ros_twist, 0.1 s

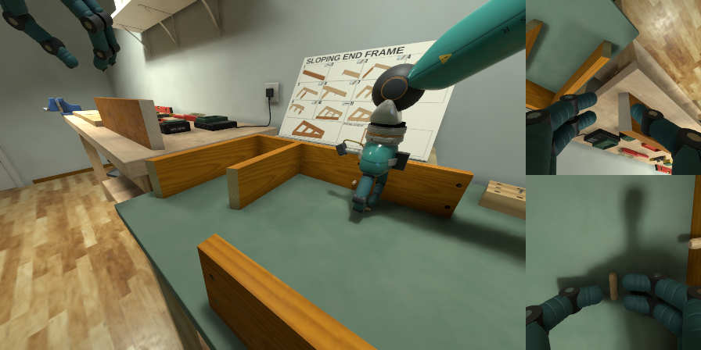R 523 -223 8, 0 0 -100, 72 -69 0, 17, tips 0 -18 129, 12 17 130, -12 17 130. L 520 274 288, 45 1 -89, -1 100 1, 36, tips 0 27 145, 12 -25 146, -12 -26 147. Base. Head 0 25. Camera 199 0 235, 91 0 -42, 0 -100 0

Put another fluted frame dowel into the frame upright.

right_twist: {linear: {x: 0.002, y: 0.007, z: -0.019}, angular: {x: 0.00, y: 0.00, z: 0.00}}
right_gripper: {position: 0.018}
right_thumb: {thumb_x: 0.000, thumb_y: 0.000, thumb_z: 0.000}
right_index: {index_x: 0.000, index_y: 0.000, index_z: 0.000}
right_middle: {middle_x: 0.000, middle_y: 0.000, middle_z: 0.000}
left_twist: {linear: {x: 0.000, y: 0.000, z: 0.000}, angular: {x: 0.00, y: 0.00, z: 0.00}}
left_gripper: {position: 0.036}
left_thumb: {thumb_x: 0.000, thumb_y: 0.000, thumb_z: 0.000}
left_index: {index_x: 0.000, index_y: 0.000, index_z: 0.000}
left_middle: {middle_x: 0.000, middle_y: 0.000, middle_z: 0.000}
cmd_vel: {linear: {x: 0.000, y: 0.000}, angular: {z: 0.00}}
head: {pan: 0.00, tilt: 0.00}
